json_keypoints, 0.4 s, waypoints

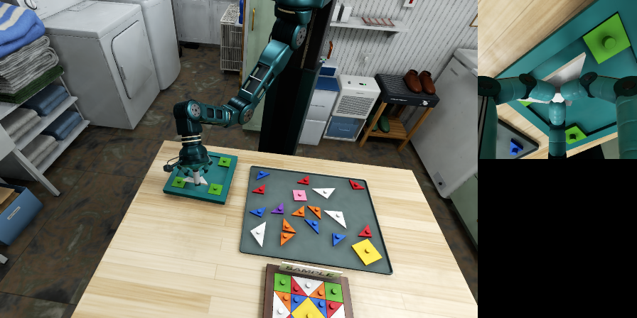R 617 -74 76, 0 0 -100, -75 -66 0, 9, tips 0 -12 135, 11 6 135, -11 7 136. Base. Camera 1014 286 732, -61 -31 -73, -48 88 4
{"arm": {"points": [616.6, -73.6, 196.0, 627.3, -64.0, 76.0, 605.8, -83.0, 76.0], "thumb": [0.0, -11.7, 135.5], "index": [11.2, 6.5, 135.5], "middle": [-11.5, 6.6, 135.5]}, "base": [0.0, 0.0, 0.000]}

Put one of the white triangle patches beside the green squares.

{"arm": {"points": [618.0, -76.0, 183.3, 625.4, -69.4, 63.3, 610.4, -82.6, 63.3], "thumb": [0.0, -0.6, 127.4], "index": [-6.8, -2.5, 120.5], "middle": [6.5, -3.4, 120.5]}}
